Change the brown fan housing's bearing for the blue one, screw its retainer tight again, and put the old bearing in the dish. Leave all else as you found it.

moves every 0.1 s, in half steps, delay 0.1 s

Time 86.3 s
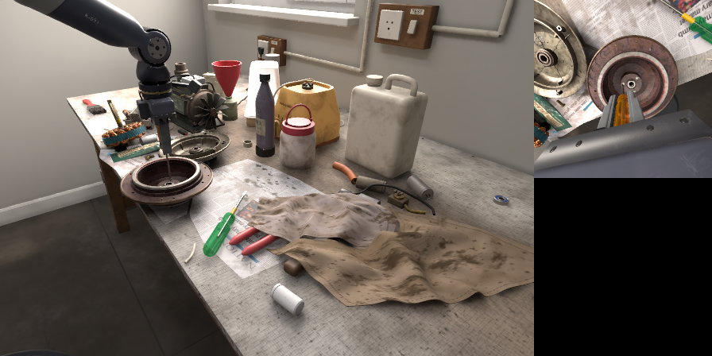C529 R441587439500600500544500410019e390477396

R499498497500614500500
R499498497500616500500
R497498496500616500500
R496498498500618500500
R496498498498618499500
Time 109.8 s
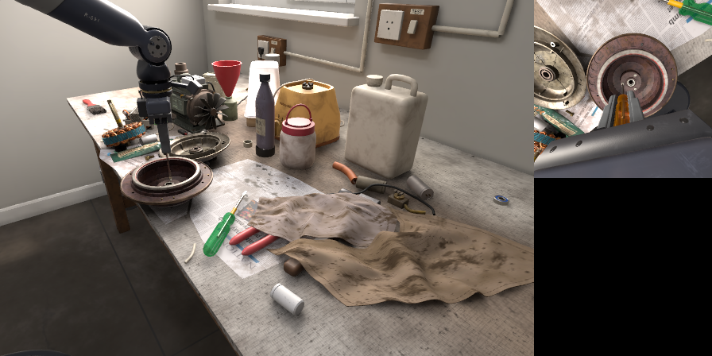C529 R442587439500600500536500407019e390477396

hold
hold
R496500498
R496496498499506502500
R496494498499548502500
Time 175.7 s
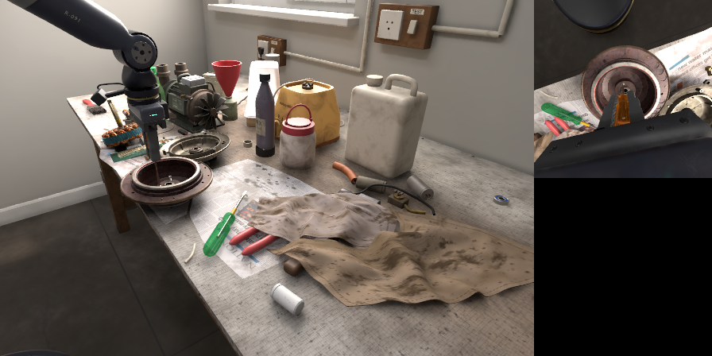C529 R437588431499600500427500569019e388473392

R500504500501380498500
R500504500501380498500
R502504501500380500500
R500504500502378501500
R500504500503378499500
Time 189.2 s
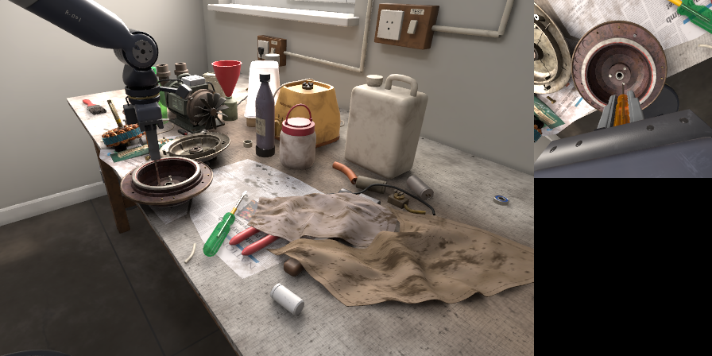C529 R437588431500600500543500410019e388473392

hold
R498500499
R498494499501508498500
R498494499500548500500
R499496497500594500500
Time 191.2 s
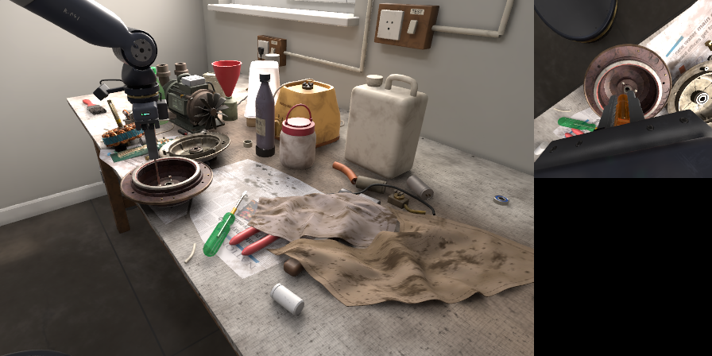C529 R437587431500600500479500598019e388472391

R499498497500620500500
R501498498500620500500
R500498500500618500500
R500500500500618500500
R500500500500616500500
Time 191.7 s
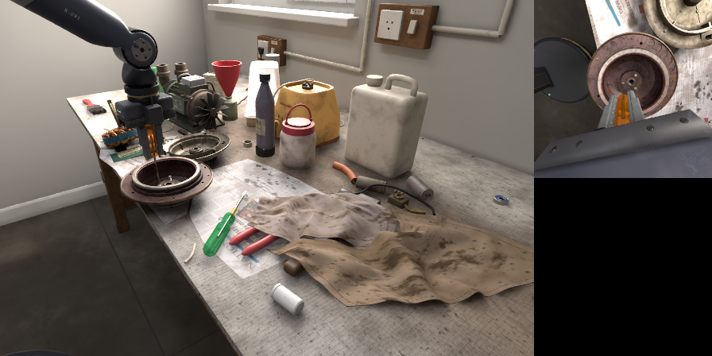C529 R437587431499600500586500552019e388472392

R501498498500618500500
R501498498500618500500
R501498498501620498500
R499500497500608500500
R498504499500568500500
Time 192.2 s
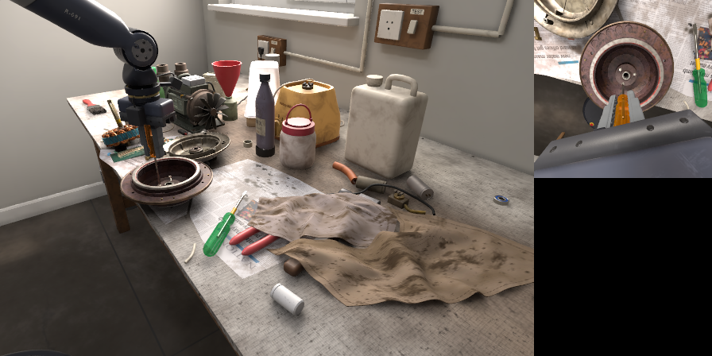C529 R437587431500600500590500456019e388472391

R498508499500516500500
R499506497500454500500
R499504497500406500500
R499504497500384500500
R497504496501378498500
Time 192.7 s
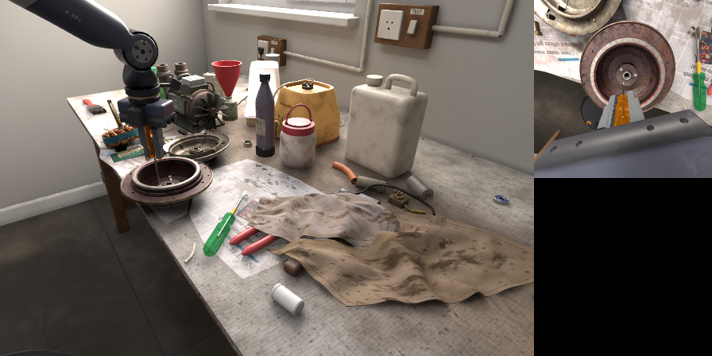C529 R437588431499600500598501481019e388473392

R499504497501378498500
R499504497500380500500
R499504497498380499500
R499504497501380498500
R501504498501378498500
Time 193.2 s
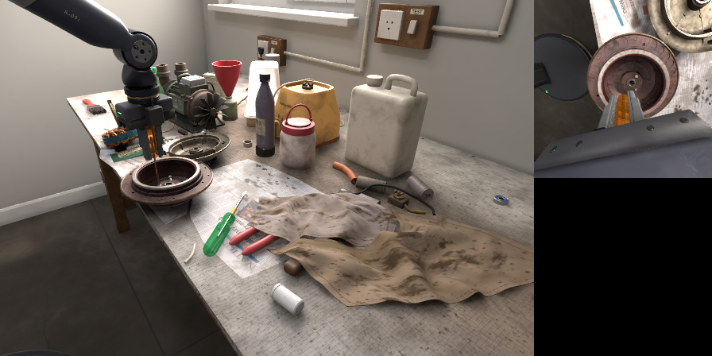C529 R437588431500600500551500586019e388472392

R501504498500380500500
R501504498501378498500
R501504498501380498500
R501504498501380498500
R502504501500380500500
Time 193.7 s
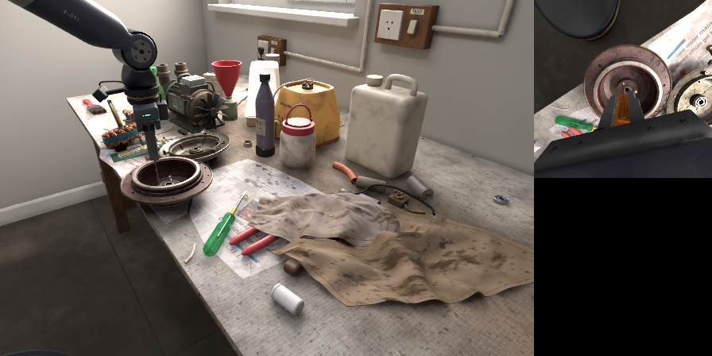C529 R437588431500600500454500589019e388472391

R502504501500380500500
R500504500503378499500
R500504500503378499500
R500504500503378499500
R500504500501380498500
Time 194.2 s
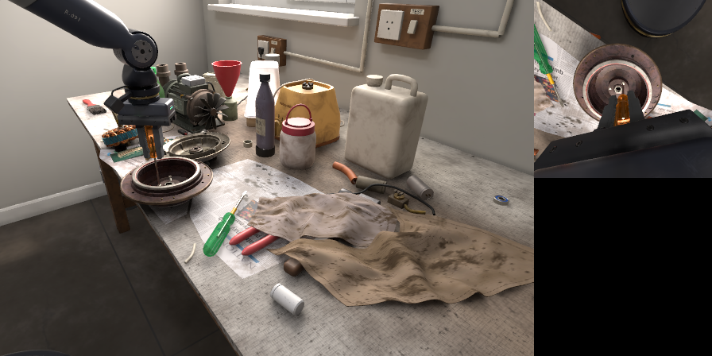C529 R437588431500600500400500497019e388473392

R500504500503380499500
R500504500500378500500
R499504502500380500500
R499504502500380500500
R500504500502380501500
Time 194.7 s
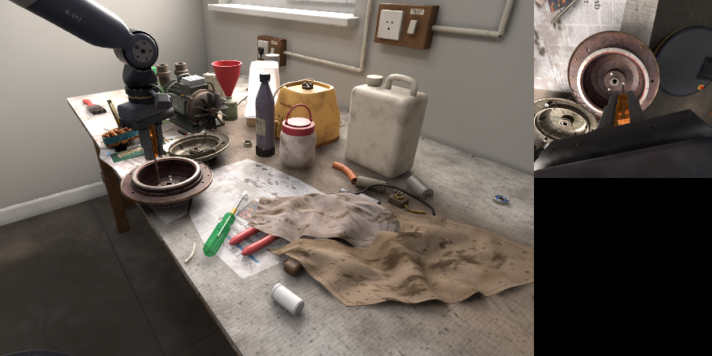C529 R437588431500600499470499405019e388473392

R500504500503380499500
R498506499503388499500
R498506499503428499500
R500506500500474500500
R500506500500494500500
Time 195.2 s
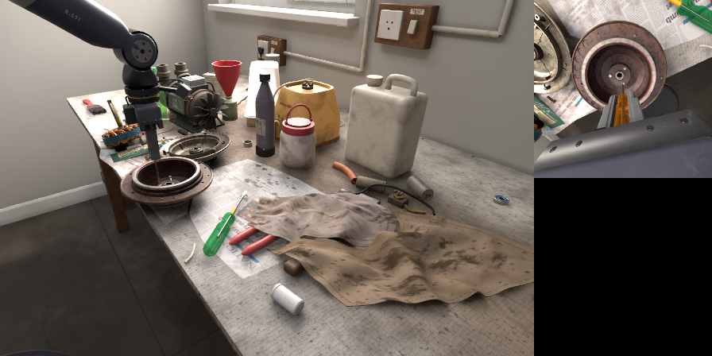C529 R437587431500600500543500410019e388473392

hold
hold
R498500499
R498494499503506499500
R499494497500548500500
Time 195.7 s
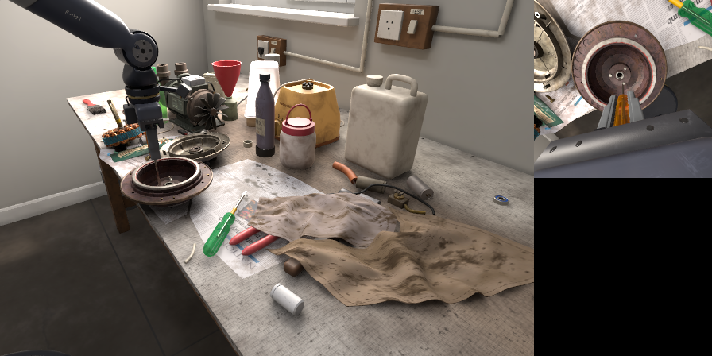C529 R437587431500600500542500409019e388472391

R502496496500594500500
R501498498500614500500
R499498497500618500500
R499498497500618500500
R499498497500618500500
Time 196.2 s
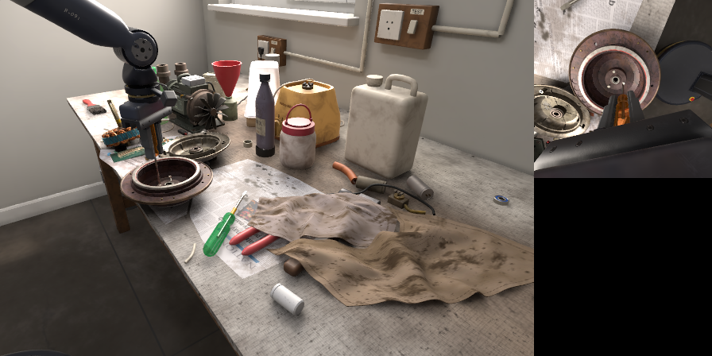C529 R437587431500600500445500417019e388472391

R499498497500618500500
R496498498500618500500
R496498498502618501500
R498498499502618501500
R499498497499618502500
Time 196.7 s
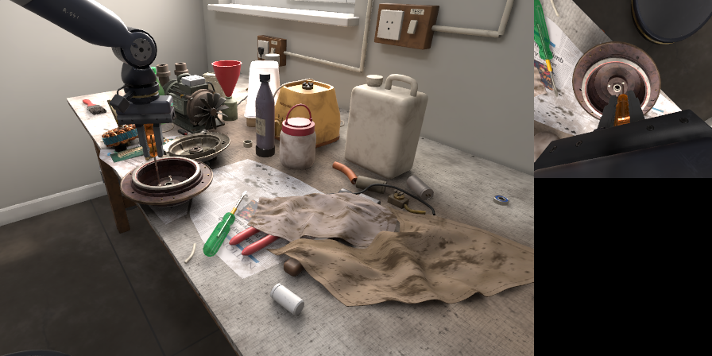C529 R437587431500600501401500513019e387472391

R499500497499618502500
R498500499500618500500
R498498499500620500500
R498498499500618500500
R498498499500618500500
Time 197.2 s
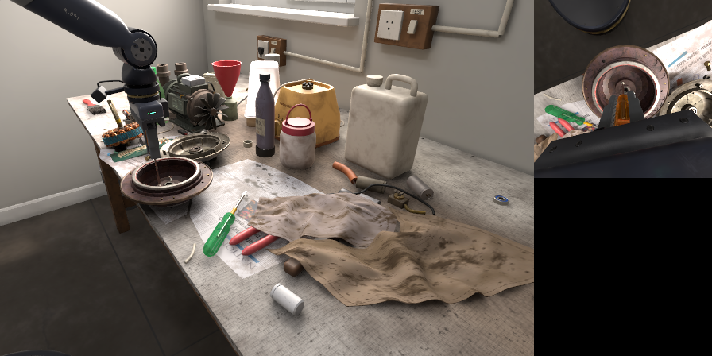C529 R437587431500600500459500591019e388472391

R498498499500618500500
R498498499500618500500
R500498500500618500500
R500498500500618500500
R501498498500618500500
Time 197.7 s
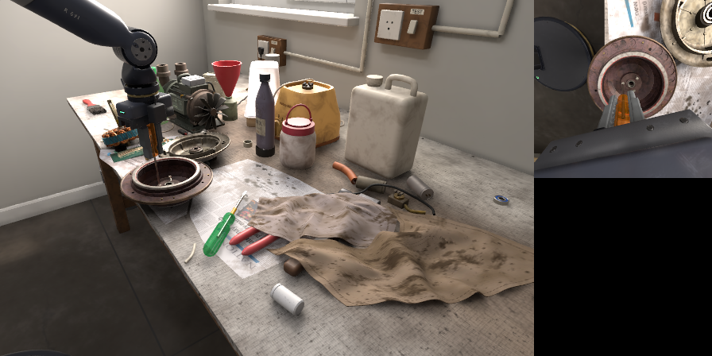C529 R437587432500600500564500577019e387472391

R501498498500618500500
R499500497500618500500
R498500499501618498500
R500498500501616498500
R501498498500608500500
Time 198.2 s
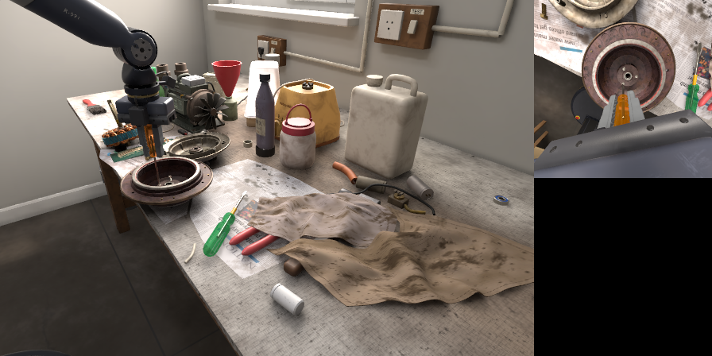C529 R437587432500600500594500465019e387472391

R499504497500568500500
R498510499500516500500
R498506499500454500500
R498504499500406500500
R499506497500384500500
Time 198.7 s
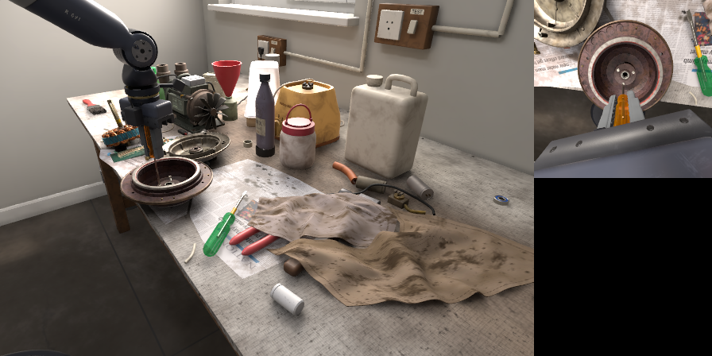C529 R437587431500600500592500460019e388473392

R499506497500380500500
R499506497500380500500
R499506497500378500500
R499504497500378500500
R499504497500378500500
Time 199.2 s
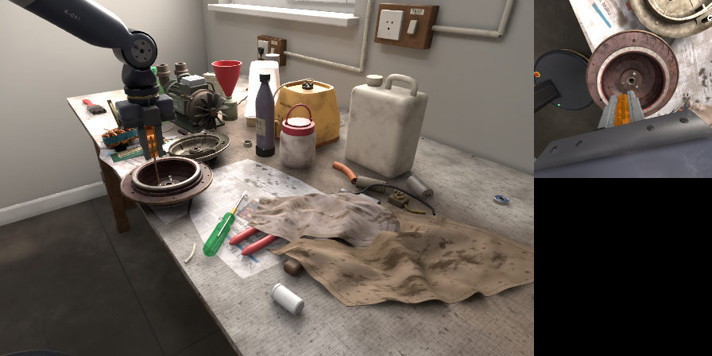C529 R437587431500600500576500565019e388473392

R501504498501380498500
R501504498503382499500
R501504498500380500500
R501504498500380500500
R501504498501378498500
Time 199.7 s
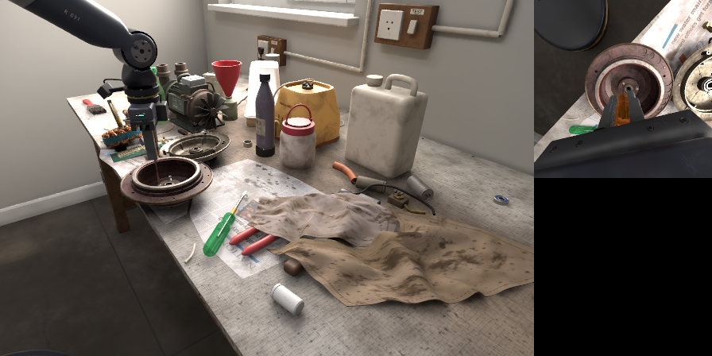C529 R437587431500600500475500597019e388472392

R501504498501380498500
R500504500501380498500
R500504500500380500500
R500504500500380500500
R500504500503378499500
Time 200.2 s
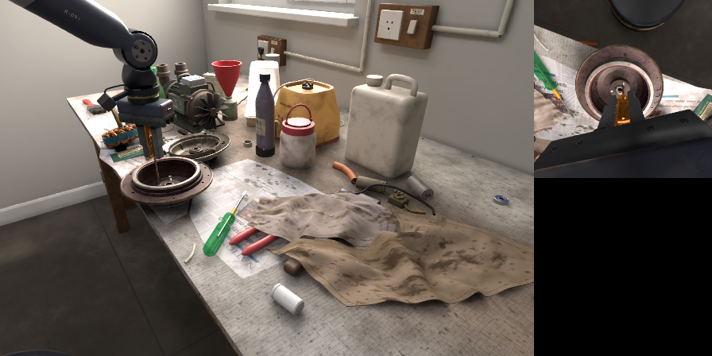C529 R437587431500600500402500520019e388472392

R500504500503378499500
R500504500500380500500
R500504500500380500500
R500504500503380499500
R500504500503380499500
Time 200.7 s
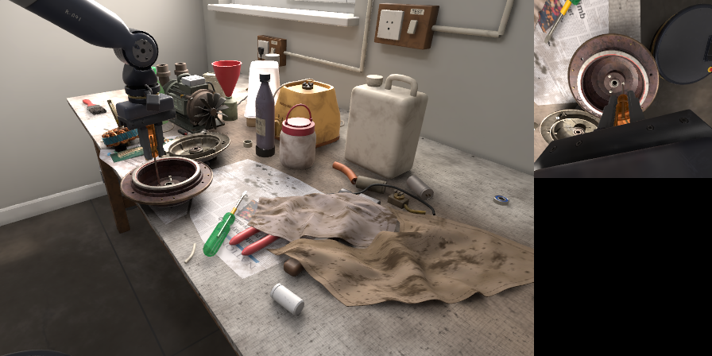C529 R437587431500600500440500420019e388473392

R500506500501378498500
R499506502501380498500
R500504500500388500500
R500504500502428501500
R500504500503474499500
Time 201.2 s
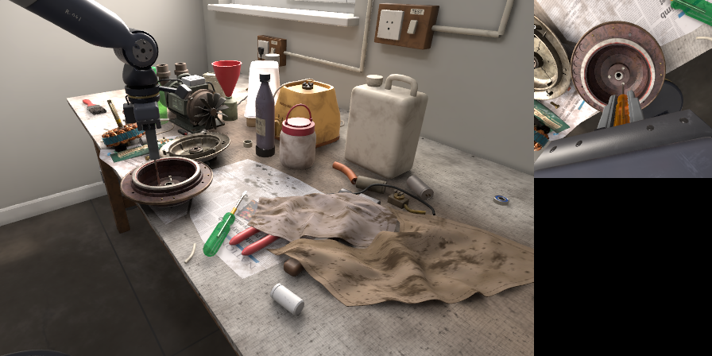C529 R437587431499600500542500409019e388473392

hold
hold
R500500500
R500494500500506500500
R501494498500548500500
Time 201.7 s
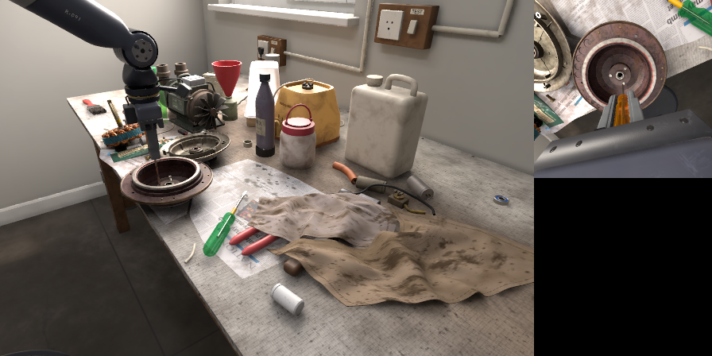C529 R437587431500600500543500410019e388473392

R499496497500594500500
R499498497500614500500
R499498497500618500500
R499498497500618500500
R497498496500616500500
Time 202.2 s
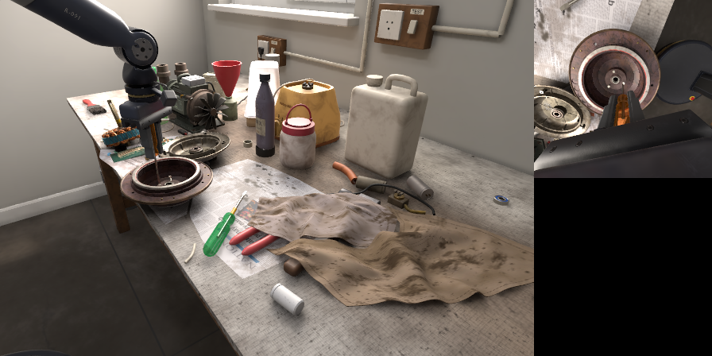C529 R437587431500600500454500411019e388472391

R497498496500616500500
R499498497500618500500
R498500499500618500500
R498500499500618500500
R498498499502618501500
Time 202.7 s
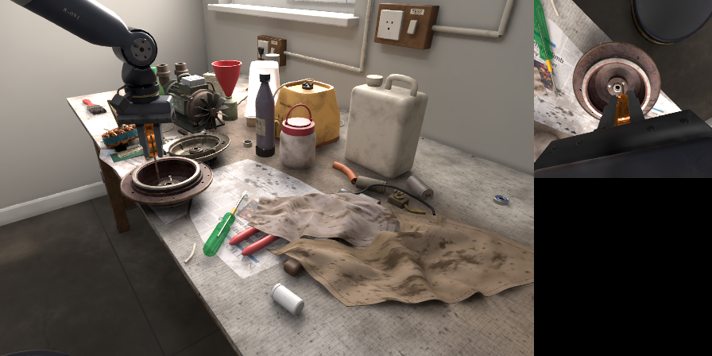C529 R437587431500600500400500502019e387472391

R499498497502618501500
R499498497500618500500
R498498499500618500500
R498498499500618500500
R498498499500618500500
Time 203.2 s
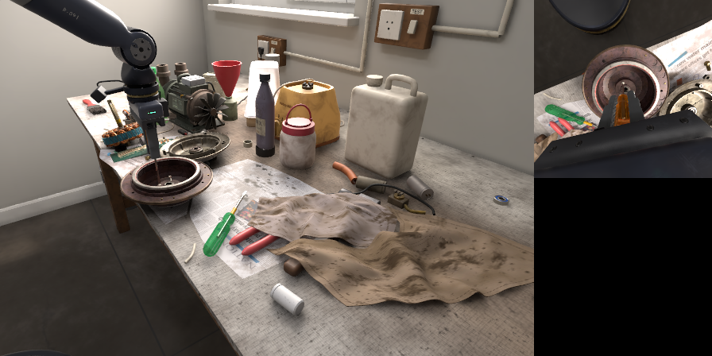C529 R437587431500600500469500595019e387472391

R498498499502618501500
R498498499502618501500
R501498498500620500500
R500498500500618500500
R500500500500618500500
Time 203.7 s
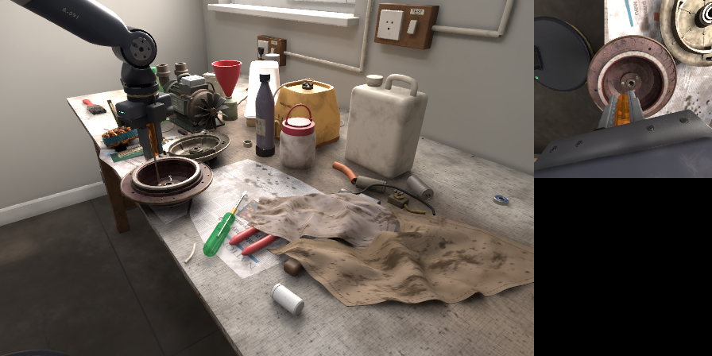C529 R437587431500600500564500577019e387472391

R498498499500616500500
R499498497500618500500
R501498498500618500500
R501498498502620501500
R500500500500608500500
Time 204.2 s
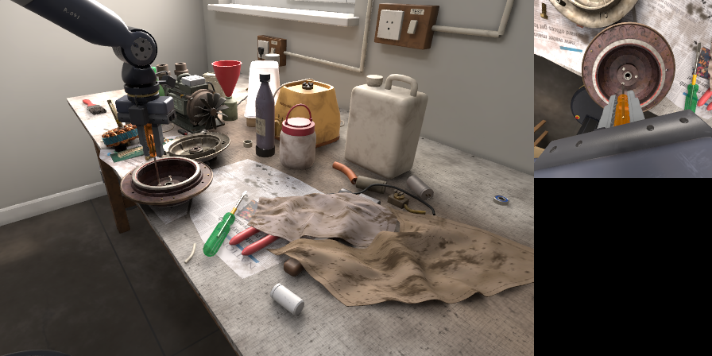C529 R437587431500600500597500476019e387472391

R499504497500568500500
R499510497500516500500
R499506497500454500500
R498504499500406500500
R498504499500384500500
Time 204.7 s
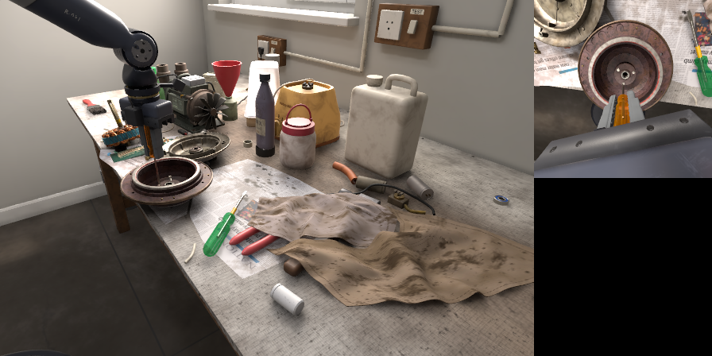C529 R437587431500600500595500470019e388472392

R498504499501380498500
R499504497501378498500
R499504497500378500500
R501504498500378500500
R501504498501380498500
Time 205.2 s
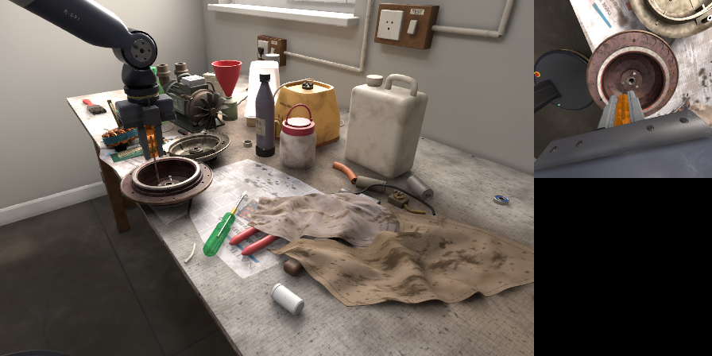C529 R437587431500600500568500573019e388472392

R501504498501380498500
R501504498501378498500
R501504498500378500500
R501504498500380500500
R501506498501382498500
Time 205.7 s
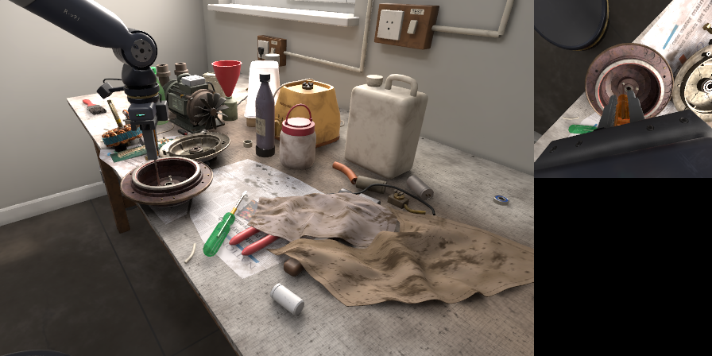C529 R437587431499600500464500593019e388472392

R501506498503378499500
R501506498503378499500
R500506500501380498500
R500506500501380498500
R502506501500380500500
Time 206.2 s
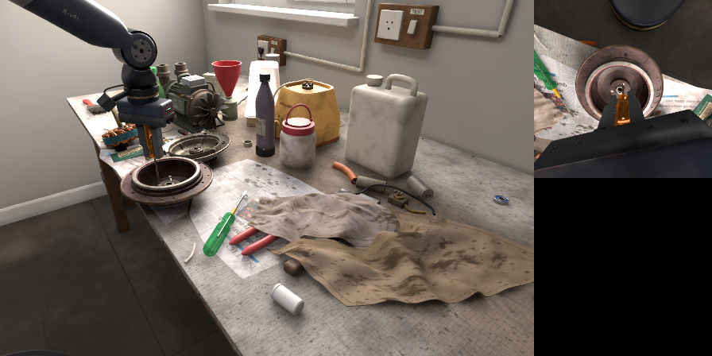C529 R437587431500600500400500508019e388472391

R502506501500380500500
R500506500501380498500
R500506500503380499500
R499506502503380499500
R499506502501378498500
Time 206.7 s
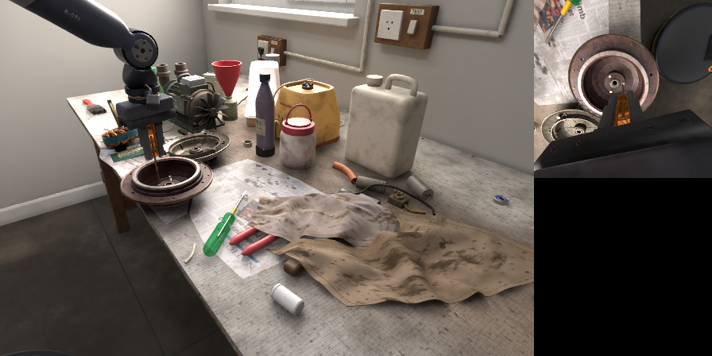C529 R437587431500600500449500414019e388473391

R499506502501378498500
R499506502502380501500
R498506499502388501500
R498506499503430499500
R498506499501472498500
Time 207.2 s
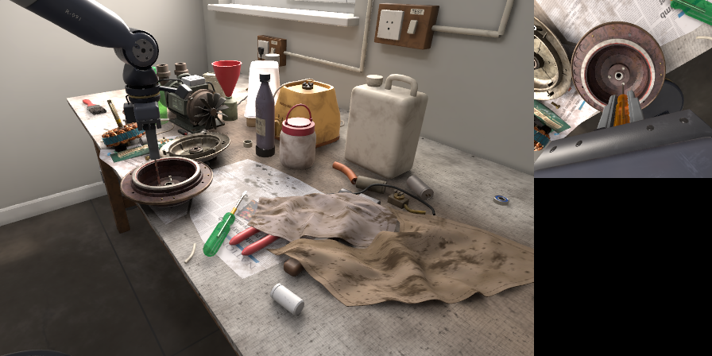C529 R437587431500600500539500408019e388473392

hold
hold
hold
R498500499
R498494499502506501500
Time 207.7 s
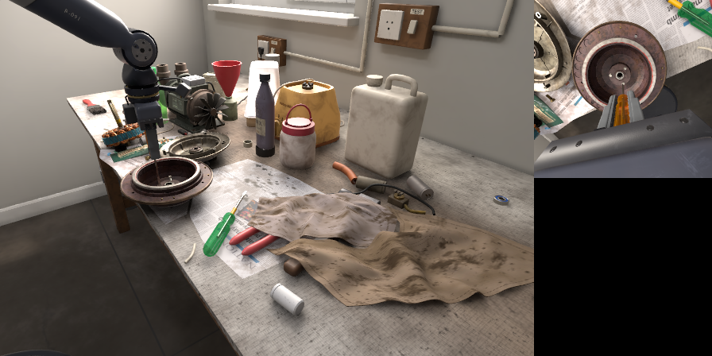C529 R437587431500600500544500410019e388472392

R501494498502548501500
R501496498500594500500
R499498497500614500500
R499498497500618500500
R499498497500618500500
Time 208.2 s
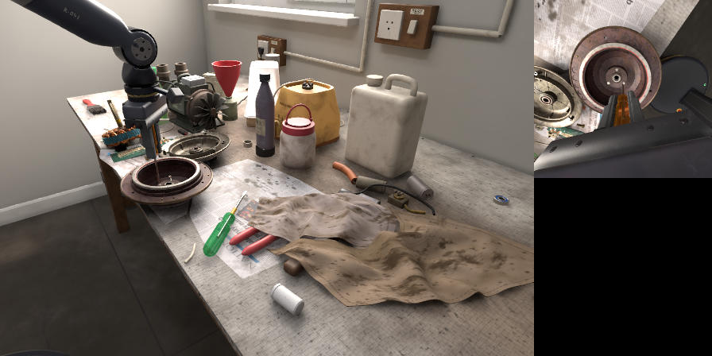C529 R437587431500600500465500406019e387472391

R499498497499618502500
R498498499499616502500
R499498497500618500500
R499498497500618500500
R499498497500618500500
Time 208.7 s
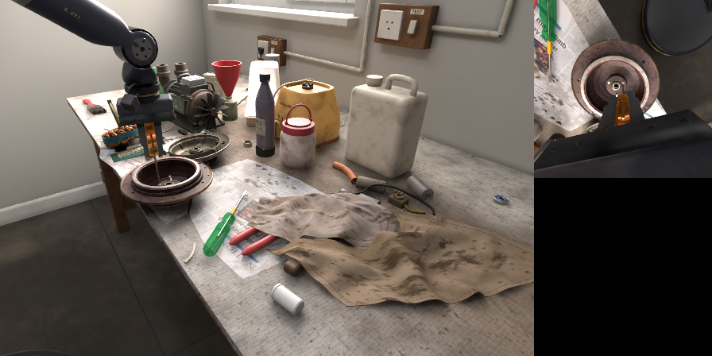C529 R437586431500600500402500479019e387472391

R498500499500620500500
R496500498500618500500
R498498499500616500500
R498498499500618500500
R498498499502620501500
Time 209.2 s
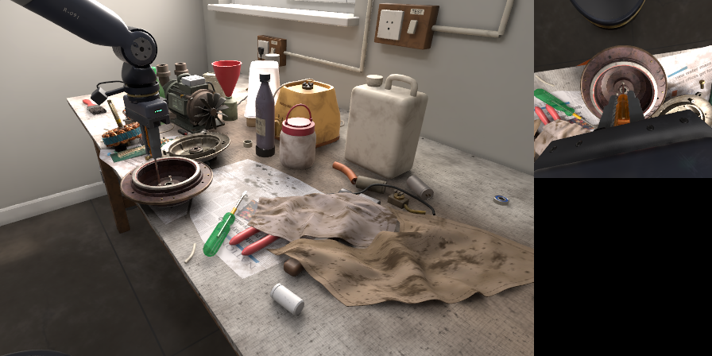C529 R437586431500600500448500586019e387472391

R499500497502618501500
R501498498500618500500
R500498500500620500500
R498498499500620500500
R498498499500618500500
